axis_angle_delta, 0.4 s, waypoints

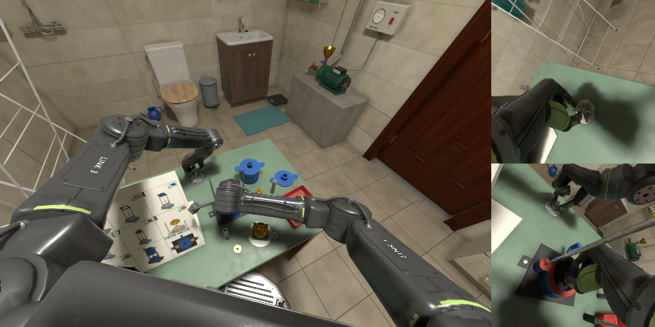R 400 135 59, 6 -15 -99, 90 43 -1, 5, tips 15 32 124, 15 61 126, 6 44 74, -10 40 66, -21 39 60. L 509 332 40, -18 -2 -98, 10 -99 0, 7, tips 15 -31 124, 15 -61 126, 6 -44 74, -10 -40 66, -22 -39 60. Base. Head 11 50. Camera 100 17 662, 63 12 -77, 19 -98 0

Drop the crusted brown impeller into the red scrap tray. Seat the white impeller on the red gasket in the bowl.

right position: 0.0 0.1 0.0; rotation: 0.62 -0.77 0.16 0.1; gripper: 0.0; thumb: 0.0 0.5 0.0; index: 0.1 -0.9 0.0; middle: 0.0 0.0 0.0; ring: 0.0 0.0 -0.1; little: 0.0 0.0 -0.1
left position: 0.0 0.1 -0.5; rotation: -0.94 0.27 0.20 0.1; gripper: 0.0; thumb: 0.0 -0.5 0.0; index: 0.1 0.8 0.0; middle: 0.0 0.0 -0.1; little: 0.0 0.0 0.0
base: 0.0 0.0 0.0
head: -0.1 0.0
